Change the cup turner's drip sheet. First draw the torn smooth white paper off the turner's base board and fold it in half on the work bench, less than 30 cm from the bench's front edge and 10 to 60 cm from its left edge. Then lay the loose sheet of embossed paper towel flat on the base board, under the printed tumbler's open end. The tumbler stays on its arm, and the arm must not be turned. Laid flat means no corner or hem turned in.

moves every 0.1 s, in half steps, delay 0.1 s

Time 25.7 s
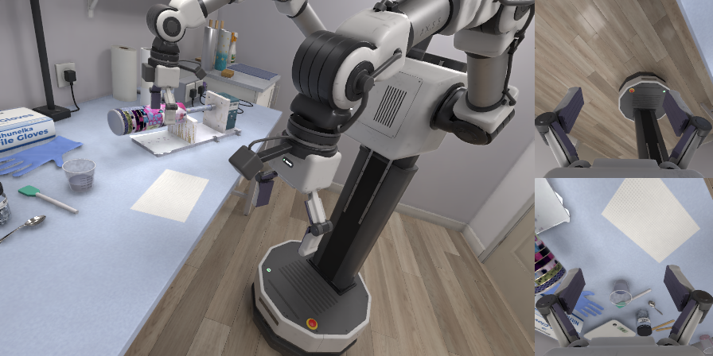C530 R449574431500600500560500420096e505481473 L523566331500600500440500580096e581477374

R502498501 L502498501
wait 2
Re498516499 Le498516499
R502496501e500520500 Le500522500
Re502524501 L502496501e501526502
Re502524501 Le502526501
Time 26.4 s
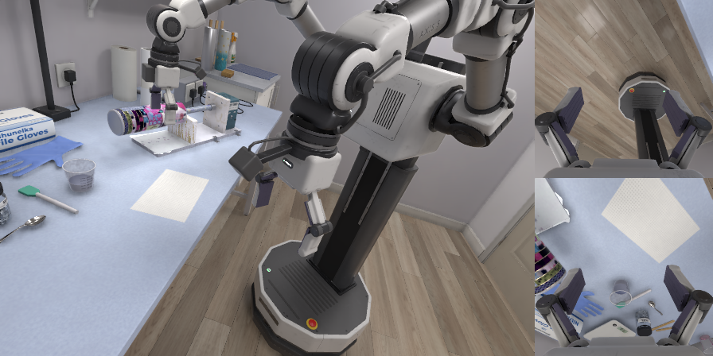C530 R449574431500600500560500420096e506483473 L523566331500600500440500580096e582479375

Re502528501 Le502530501
Re503532503 Le502534501
Re503536503 Le503538503
Re505536503 Le503540503
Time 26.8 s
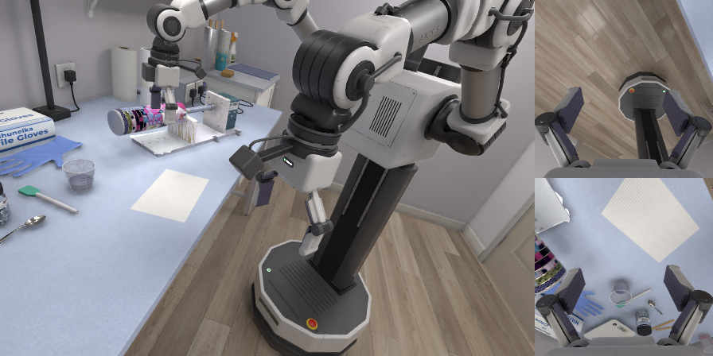C530 R449574431500600500560500420096e507487474 L523566331500600500440500580096e583483376

Re505538503 Le503542503
Re505540503 Le502544501
Re503542503 Le502544501
Re503542503 Le501544502
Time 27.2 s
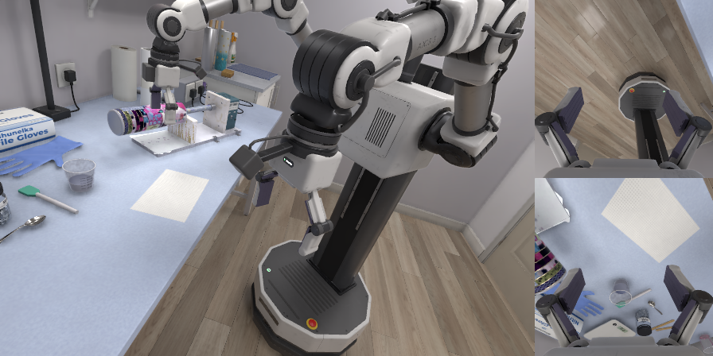C530 R449574431500600500560500420096e509492475 L523566331500600500440500580096e585489377

Re502542501 Le501546502
Re502544501 Le500546500
Re502544501 Le500548500
Re501544502 Le498548501
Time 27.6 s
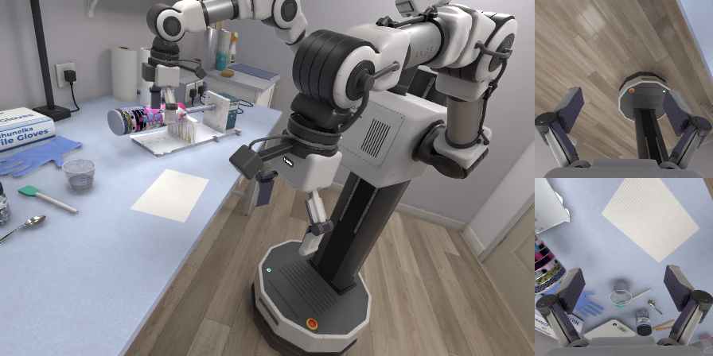C530 R449574431500600500560500420096e511498477 L523566331500600500440500580096e586496378

Re500546500 Le498548499
Re500546500 L503500503e498550499
R502500501e498540499 Le495544497
Re498534499 Le495538497
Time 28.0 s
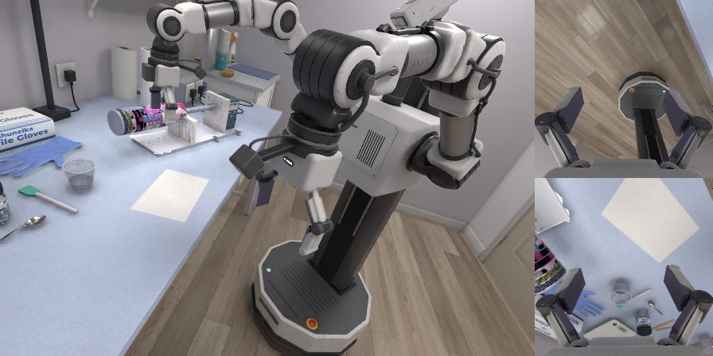C530 R449574431500600500560500420096e512504478 L523566331500600500440500580096e587503379

hold
Re495524497 L502502501e495526495
hold
hold
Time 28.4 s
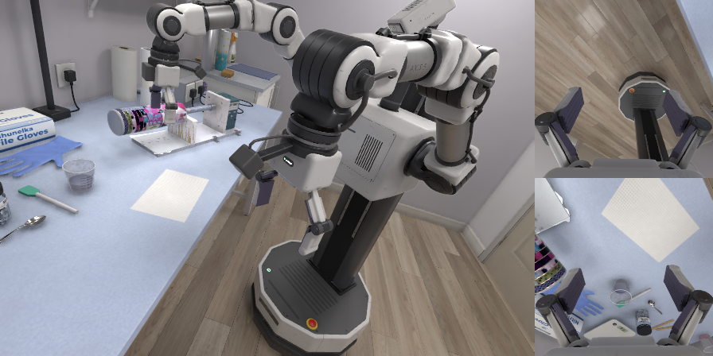C530 R449574431500600500560500420096e512507478 L523566331500600500440500580096e587506379

hold
hold
hold
R503512520500512506493
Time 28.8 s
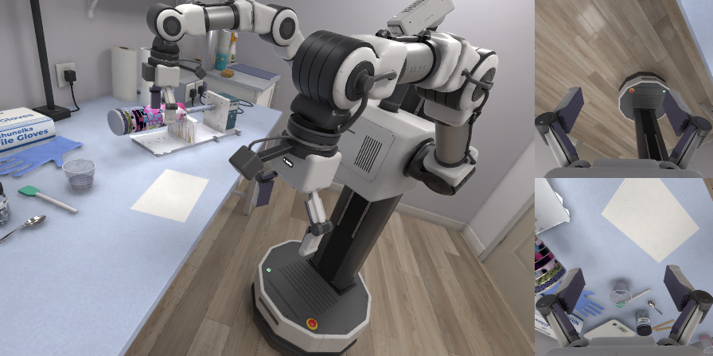C530 R449574431500600500560500420096e512507478 L523566331500600500440500580096e587506379

R507526540499524513480
R511538561499538519500
R512542573500546521485
R513546582500552523500
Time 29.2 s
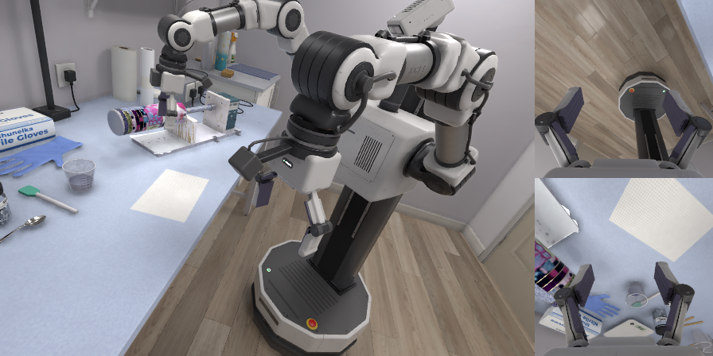C530 R450580440490599501541505409066e516499484 L523566331500600500440500580096e587506379

R513548582501554525485
R515548581499554525500
R515548581499554525486
R515548581501554525500 L502498501
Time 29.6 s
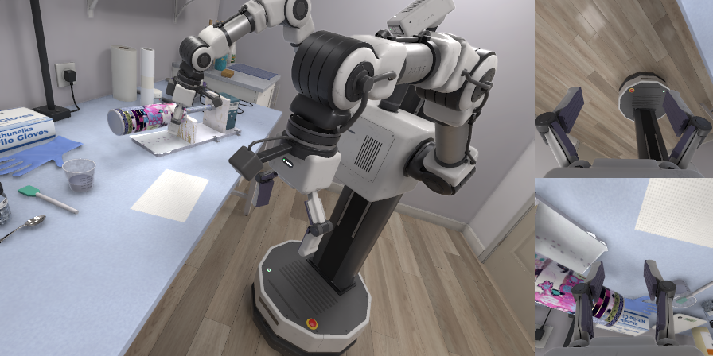C530 R453590455476597506506508400041e519493492 L523566331500600500440500580096e587506379

R513548582501554525489
R507550575501552525500
R498552567501552525497
R482558555501552525500
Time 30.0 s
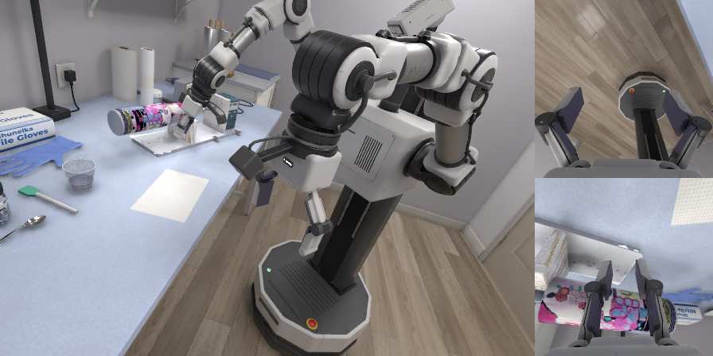C530 R454600469465592516472505404027e517493495 L523566331500600500440500580096e587506378

R471560544502548522500
R469552531501540518500
R473538522502530514500
R485520513501518510500
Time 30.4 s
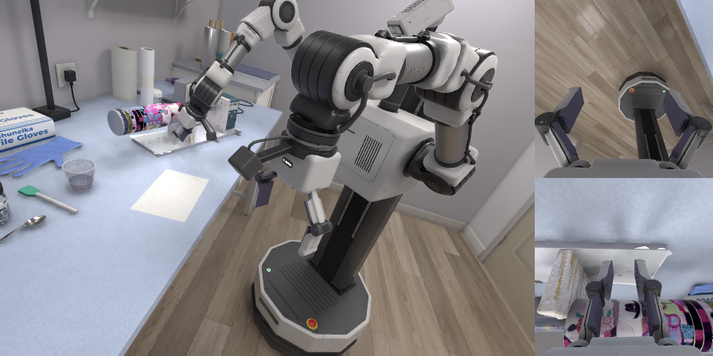C530 R449610476460588526447501415027e510500493 L523566331500600500440500580096e587506379

hold
hold
hold
hold
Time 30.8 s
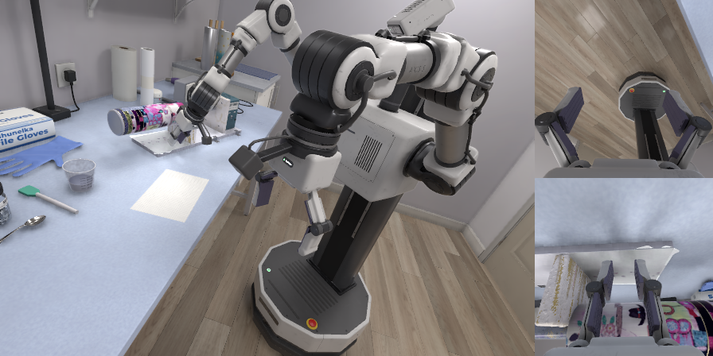C530 R448611476459587528444500417027e509502492 L523566331500600500440500580096e587506379

hold
hold
R502496501
hold
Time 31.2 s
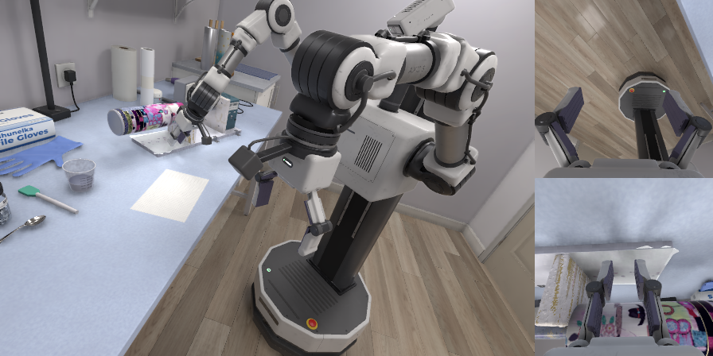C530 R448611476459587528444500417027e509502492 L523566331500600500440500580096e587506379

hold
hold
R502500501
R502504501
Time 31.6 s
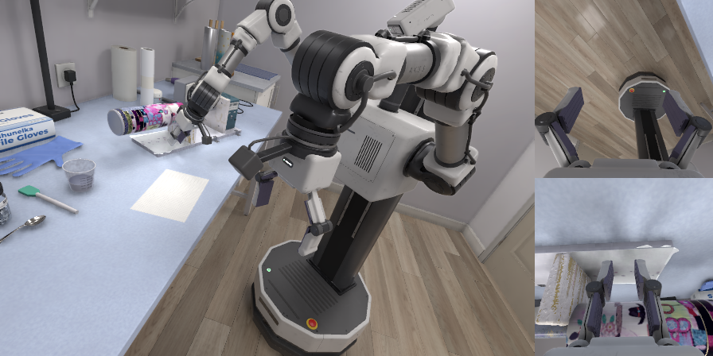C530 R448611476459587528444500417027e509501492 L523566331500600500440500580096e587506379

R503508503500498500500
R501510504
R501512504
R501512504500498500500
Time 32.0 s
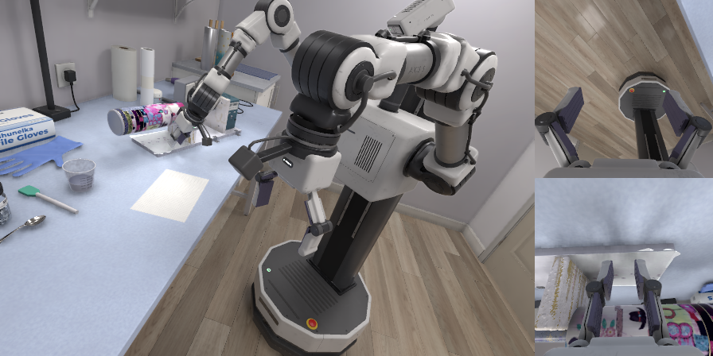C530 R448613477459587528445500417027e508502492 L523566331500600500440500580096e587506379

R499510504
R495508505
R493506506
R493506506
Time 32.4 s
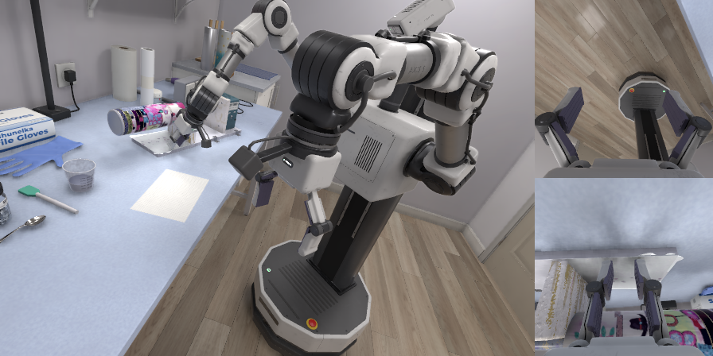C530 R447615478458587527445500416027e506504493 L523566331500600500440500580096e587506379

R493506506
R493506506
R494506508
R504498501500500500497
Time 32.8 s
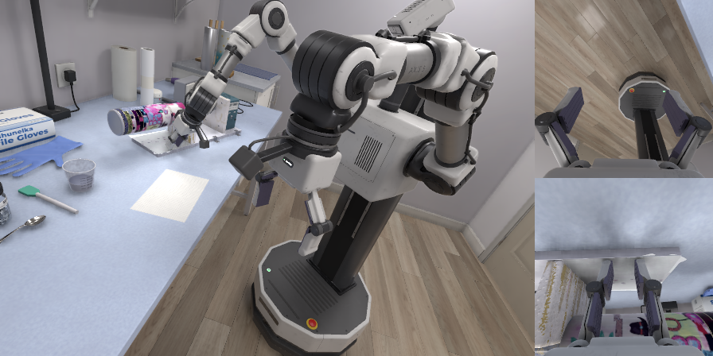C530 R446616478458587527445500416027e505505494 L523566331500600500440500580096e587506379

R506498498500500500508
hold
hold
hold
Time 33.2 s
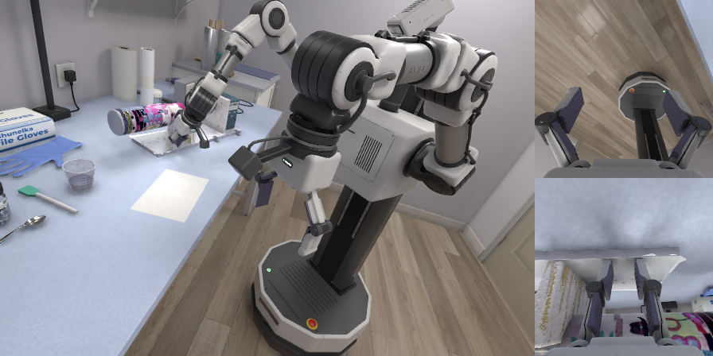C530 R446615478458587527445500416027e505505493 L523566331500600500440500580096e587506379

hold
R502500501
R502500501500500500490
R502502501500500500490
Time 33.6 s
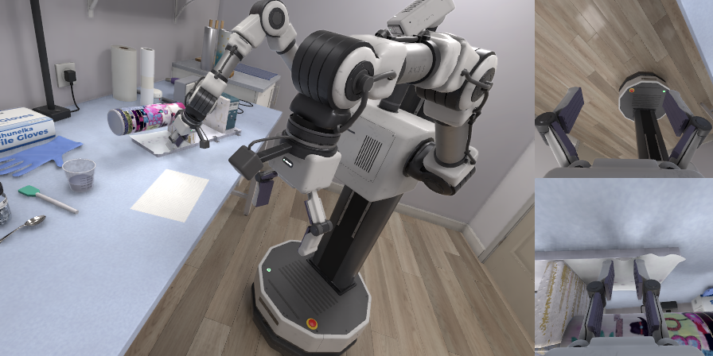C530 R446616478458587527445500416025e505505493 L523566331500600500440500580096e587506379

R502500501500500500490
hold
hold
R501500502500500500490
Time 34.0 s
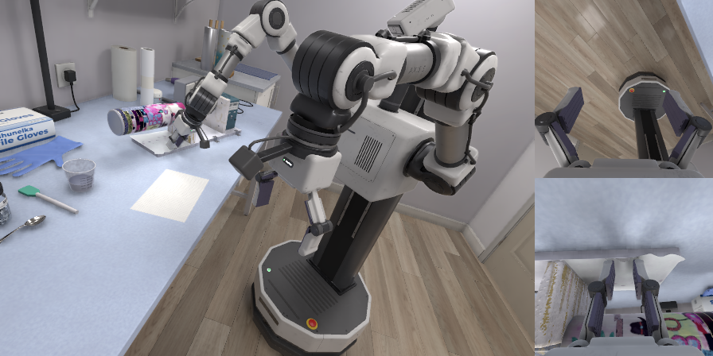C530 R446616478458587527445500416015e505505493 L523566331500600500440500580096e587506379

R501500502500500500492
R501500502500500500493
hold
hold
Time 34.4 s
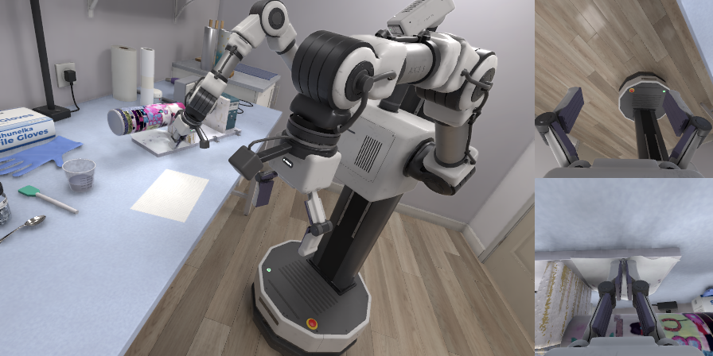C530 R446616478458587527445500416004e505505494 L523566331500600500440500580096e587506379

hold
R502500499500500500495
hold
hold
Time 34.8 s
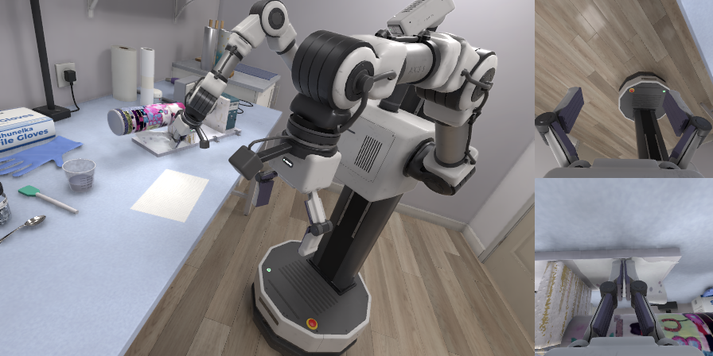C530 R446616478458587527445500416002e505505493 L523566331500600500440500580096e587506379

R504498501
R511490495500496500500
R521482486498494499500
R533478470496490495500
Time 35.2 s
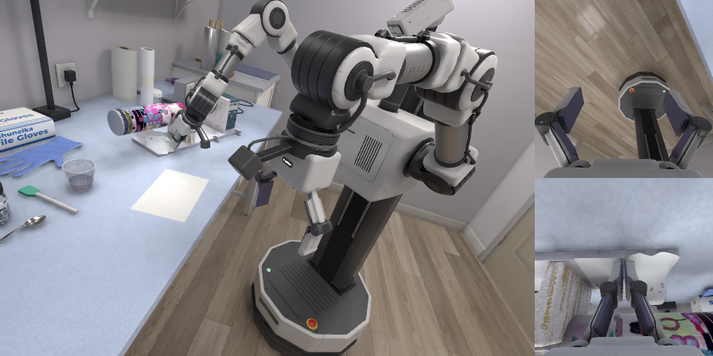C530 R448614476458587526448500415002e507503493 L523566331500600500440500580096e587506379

R544480456496486493500
R554484441495484491500
R558486432495482489500
R558482425494478487500
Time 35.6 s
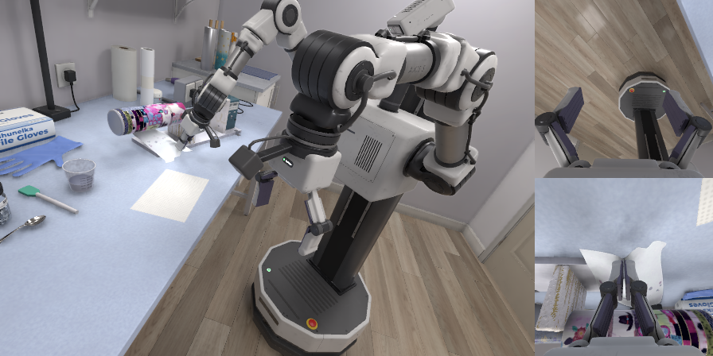C530 R457611467460589520455500411002e516499485 L523566331500600500440500580096e587506379

R551472421494472485500
R541462418493466481500
R532454414492462479500
R526450416492460479500
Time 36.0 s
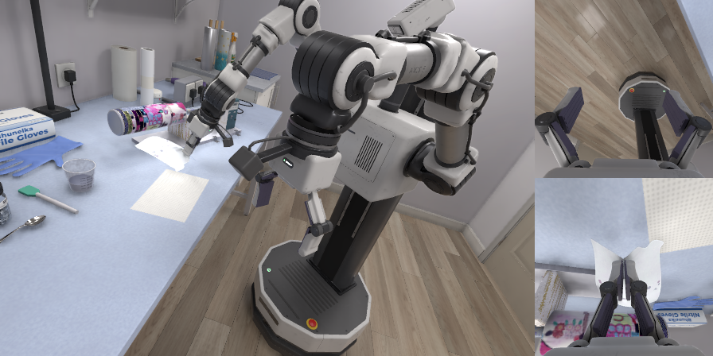C530 R464605452467594510474501403002e527496477 L523566331500600500440500580096e587506379

R525450420493460481500
R527458432490458486500
R530468446489458491500
R532474458486458494500
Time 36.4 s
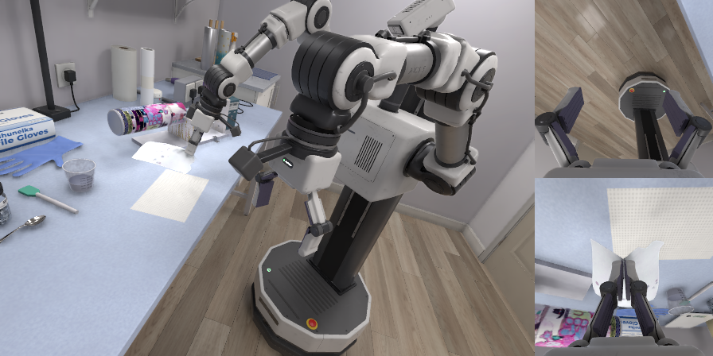C530 R469598438474597498499498400002e533494475 L523566331500600500440500580096e587506379

R533476464486458496500
R532478466484456496500
R532478466486456496500 L502500506501500502497
R532478466486456496500 L497502519508496508500
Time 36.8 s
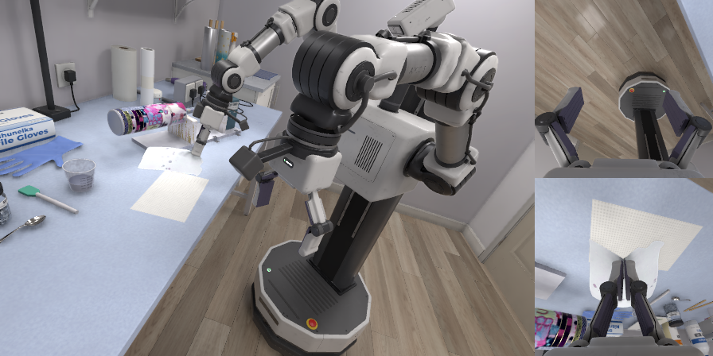C530 R476593431480596482529488405002e537491476 L523566331499600501440499580093e587506379

R533478464486458496500 L492506538515492517495
R534478466484458496500 L490508553524490525500
R534478466484458494500 L488510560525490528497
R536482465479460491500 L489512563527490530500
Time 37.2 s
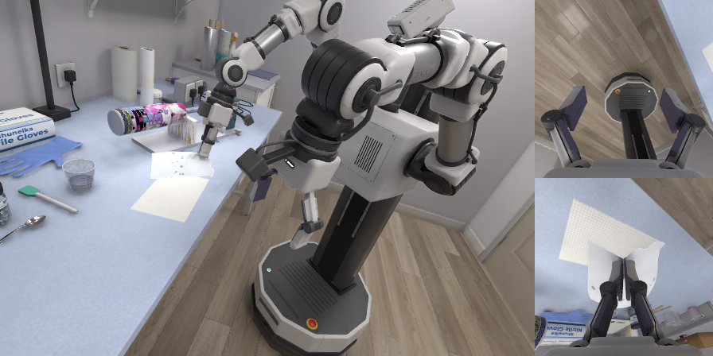C530 R481590425487595471550481416002e539490476 L521568339487598512437482576087e591501380

R537486461474466489500 L487514564529488529496
R538494458468476484500 L485512565529488529500
R537500461464484481500 L484510563529488529497
R537504463462490477500 L486510562529488529500
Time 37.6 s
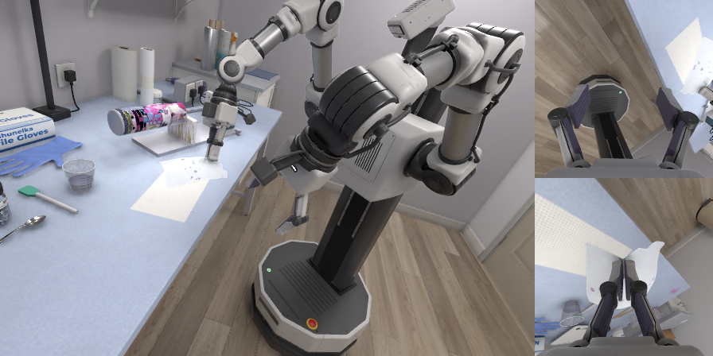C530 R488589417501588453561462430002e537490477 L518571351468591527437458566079e596497382

R535504463460492476500 L486510562529488529496
R537504461460494476500 L486512562529488529500
R537504461460494476500 L486512562527488530497
R535504463460494476500 L486510562527488530500
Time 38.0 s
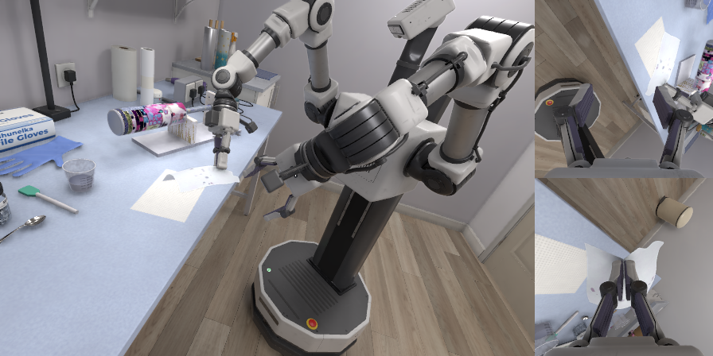C530 R494590409516573434556438445002e531493477 L515573362450577540442436551072e599494383

R533504464462494477500 L488510560527488530500
R532504466465494479500 L488508553526490526500
R529502471468494482500 L492506544521492521500
R520502482478496488500 L495502526512496513500
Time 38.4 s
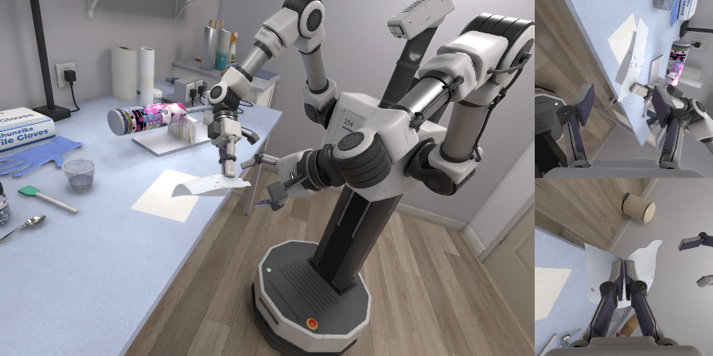C530 R500591403527555421549421463002e526499473 L513575372435561546451420536072e599493384

L499500513506498507497
hold
hold
R502498501
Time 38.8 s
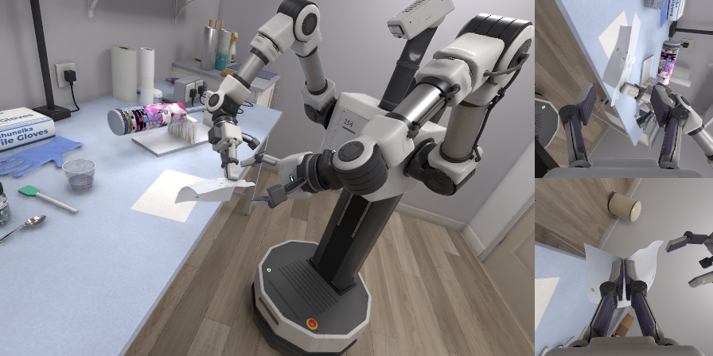C530 R501591402529550418547418467002e525500473 L513575374433557547453418533069e598493384

hold
hold
hold
hold
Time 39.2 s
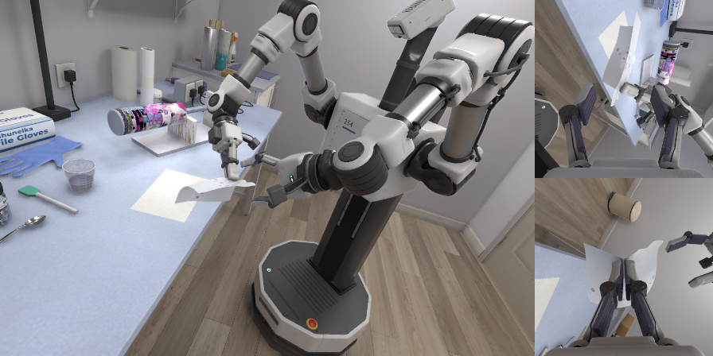C530 R501591402529550418547418467002e525500473 L513575373433557547453418533069e598494384

L503498503
hold
hold
hold
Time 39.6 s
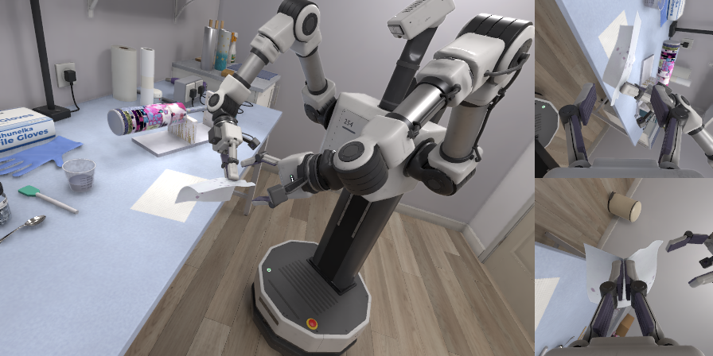C530 R501591402529550418547418467002e525500473 L513575374433557547453418533069e599493385

L489508511502504499500
L472518520504506499500
L456532529503508497500
L449536533505508496500
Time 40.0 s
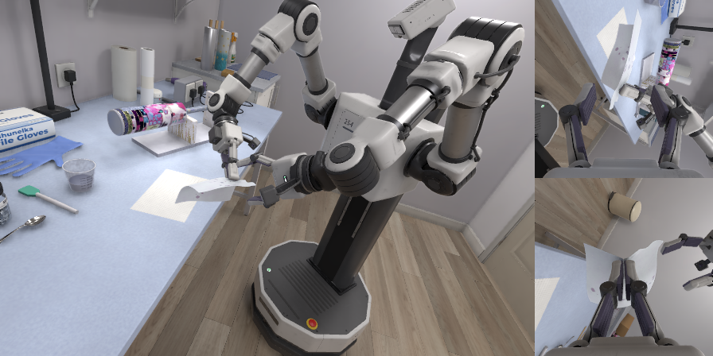C530 R501591401529550418547418467002e525500473 L509578376435557550453418533069e593497386

L449538533505510496500
L455536531506508498486
L462532527504506499500
L470526527502502499478
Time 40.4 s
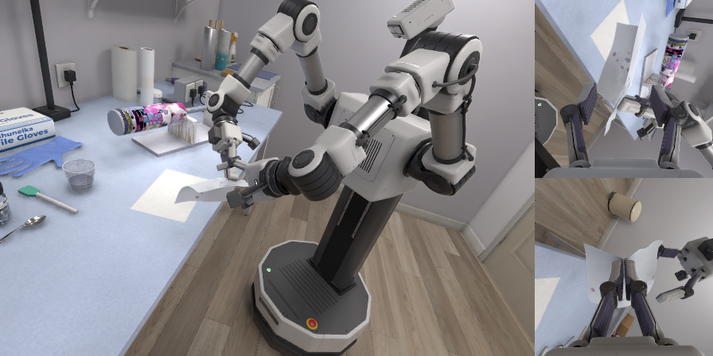C530 R501591402529550418547418467002e525500473 L499586383440557556453418533052e582505388

L477520523
L481516520
L489510511
hold
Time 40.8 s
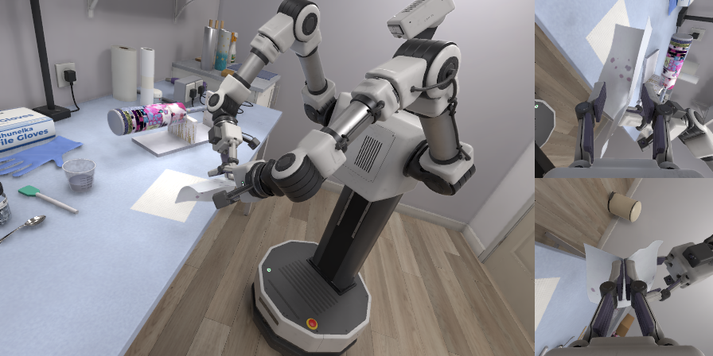C530 R501591402529550418547418467002e525500473 L495589386440557556453418533045e578508391

hold
L502498501501500502460
L502498501500500500460
L502498501500500500460
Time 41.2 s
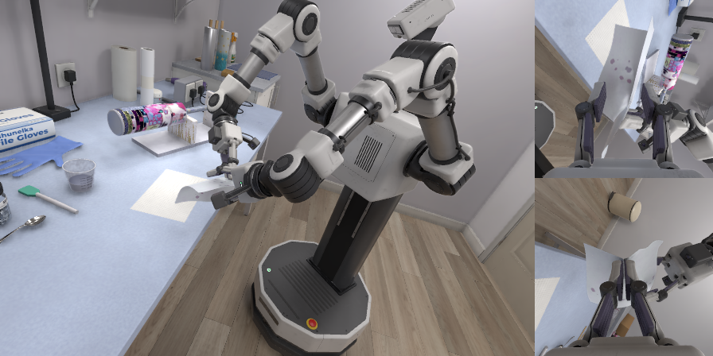C530 R501591402529550418547418467002e525500473 L495589386440557556453418533021e578508391

L502498501500500500468
hold
hold
hold
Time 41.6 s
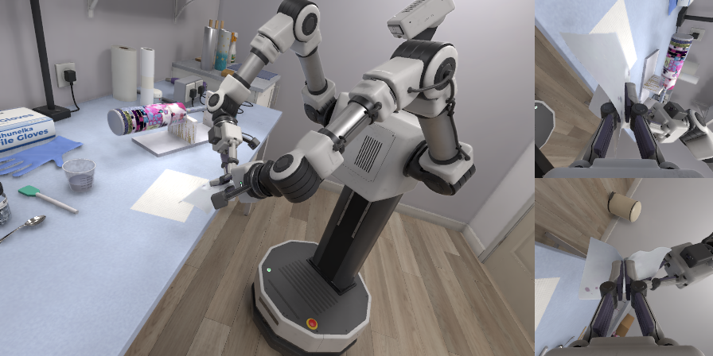C530 R501591402529550418547418467002e525500473 L495589386440557556453418533001e578508391

hold
R502498501500500500528
hold
hold
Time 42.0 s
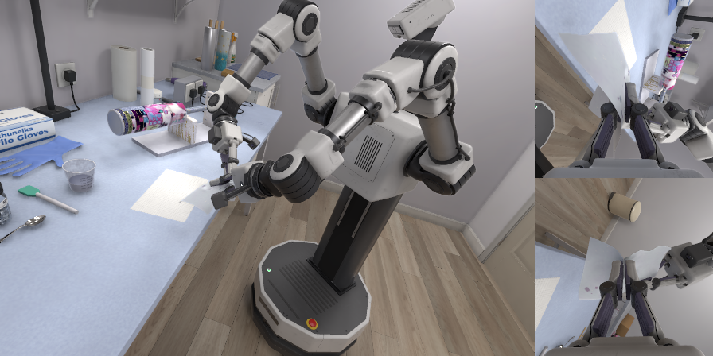C530 R501591402529550418547418467026e525500473 L495589386440557556453418533001e578508391

hold
hold
hold
R495494505
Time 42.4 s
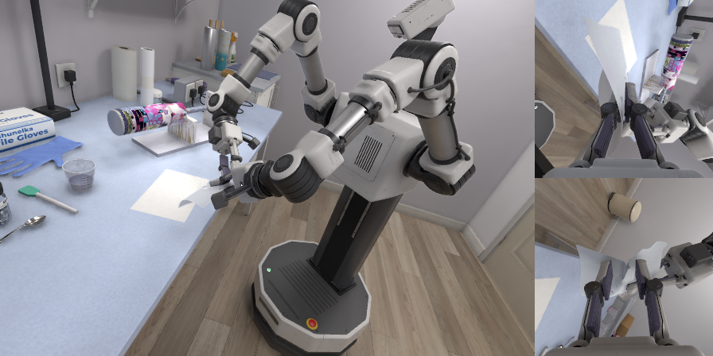C530 R501591402529550418547418467030e525500473 L495589386440557556453418533001e578508391

R485486513
R471472523 L504502491497496497500
R457460533 L507508473491488490500
R445450540 L510514454486480481500
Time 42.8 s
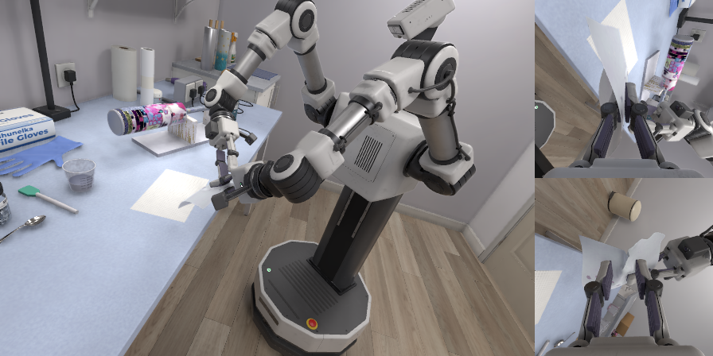C530 R496587405529550418547418467030e521498479 L496590384440559553450420533001e579507391

R438444545 L512518440485474475500
R438452536504506493500 L515518434482470474500
R445472518514518484500 L513520430482470474500
R453496497522530473496 L515520429480470472500
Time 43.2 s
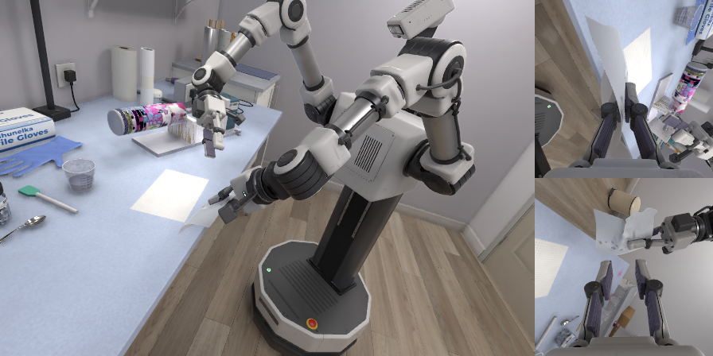C530 R483578412527552419539417460030e515496491 L498594370443575534431434530001e581506389

R463514479526536466500 L515520427482470472500
R467524472528540461496 L515522429480470472500
R470526469530540460500 L515528434482470472500
R471526471528542461500 L513544449483476476500
